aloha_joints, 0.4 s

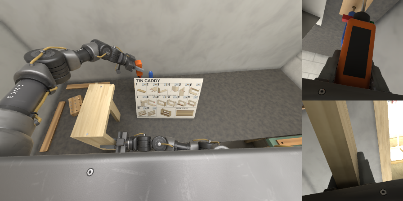R joints 14 6 -78 93 -11 4 15, 236 238 166, 2 100 1, -100 2 0, 18. L joints 80 17 -100 53 -31 28 63, 710 47 237, 18 -74 -65, 97 25 0, 42. Torso joints 863. Base. Camera 119 -2 764, 53 -2 -85, -3 -100 0
[1.391, 0.295, -1.749, 0.928, -0.548, 0.493, 1.093, 0.38, 0.248, 0.110, -1.360, 1.615, -0.188, 0.067, 0.258, 0.16, 0.863, 0.000, 0.000, 0.000]

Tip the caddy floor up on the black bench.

[1.360, 0.276, -1.760, 0.884, -0.534, 0.501, 1.069, 0.29, 0.248, 0.110, -1.360, 1.614, -0.186, 0.067, 0.253, 0.00, 0.863, 0.000, 0.000, 0.000]
